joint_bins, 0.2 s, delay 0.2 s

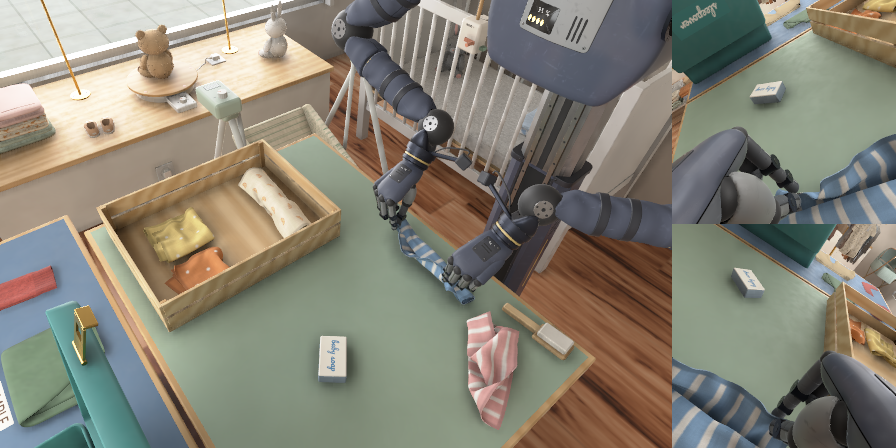R joints 19 44 -90 120 -22 -75 104, 297 -112 867, 5 13 -99, 99 -9 4, 0, tips 14 38 125, 17 50 125, 6 45 63, -10 43 56, -22 41 51. L joints -9 31 -52 117 -18 -56 66, 315 62 866, 2 -20 -98, -100 7 -4, 0, tips 16 -39 125, 21 -53 126, 6 -45 63, -10 -43 56, -22 -42 51. Torso joints 878. Base. Camera 871 329 1604, -46 -51 -72, -76 65 3

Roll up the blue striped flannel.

133 130 132 137 129 123 120 0 128 128 128 128 128 128 128 128 128 128 128 128 128 128 128 132 129 131 136 131 124 123 0 128 128 128 128 128 128 128 128 128 128 128 128 128 128 128 128 128 128 128
